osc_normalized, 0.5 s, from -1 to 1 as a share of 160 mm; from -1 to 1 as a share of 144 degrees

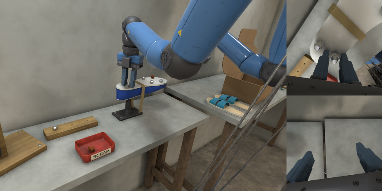R 432 -383 193, 43 -21 -88, -7 -98 20, 94. L 524 10 165, 0 0 -100, -94 -33 0, 26. Camera 36 544 431, 55 -73 -40, -77 -64 10

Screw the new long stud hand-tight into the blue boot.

[0.000, 0.000, 0.000, 0.000, 0.000, 0.000, -1.00, 0.000, -0.002, 0.003, 0.000, 0.000, 0.000, 1.00]
